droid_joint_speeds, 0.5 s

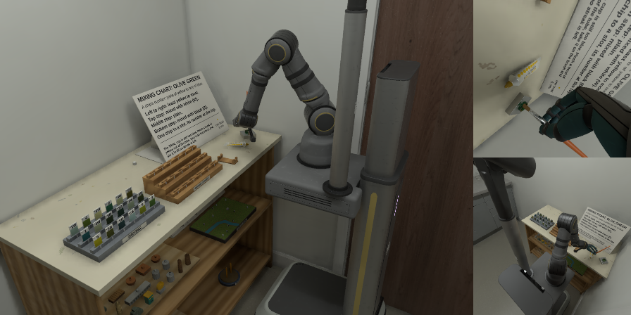R joints -32 24 -27 137 70 -48 -100, 424 -143 908, -4 -92 -38, 99 2 -16, 5, tips 13 30 105, 18 46 106, 3 49 105. Torso joints 535. Base. Camera -331 1160 1535, 47 -75 -46, -86 -52 -3

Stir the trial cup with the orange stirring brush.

[0.02, 0.09, 0.02, -0.02, -0.04, 0.00, 0.09, 1.00, 0.000, 0.000, 0.000, 0.000, 0.000, 0.000, 0.000, 0.000, 0.000, 0.000, 0.000, 0.000, 0.000]
